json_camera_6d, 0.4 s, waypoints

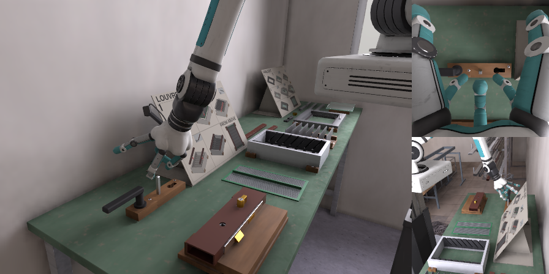R -127 80 747, -42 74 53, 91 34 25, 96, tips 0 -113 134, 103 -33 137, 20 28 147, 12 -17 93, -33 -11 147. Base. Camera 423, 1 -95 -32
{"arm": {"position": [-0.127, 0.080, 0.747], "rotation": [-0.002, -0.581, 0.814, 0.906, 0.344, 0.248], "gripper": 0.096, "thumb": [0.000, -0.113, 0.134], "index": [0.103, -0.033, 0.137], "middle": [0.020, 0.028, 0.147], "ring": [0.012, -0.017, 0.093], "little": [-0.033, -0.011, 0.147]}, "base": [0.000, 0.000, 0.000]}

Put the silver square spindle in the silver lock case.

{"arm": {"position": [-0.130, 0.080, 0.748], "rotation": [-0.003, -0.581, 0.814, 0.905, 0.345, 0.249], "gripper": 0.096, "thumb": [0.000, -0.113, 0.134], "index": [0.103, -0.034, 0.136], "middle": [0.021, 0.028, 0.147], "ring": [0.012, -0.017, 0.094], "little": [-0.033, -0.011, 0.147]}, "base": [0.001, 0.000, 0.000]}
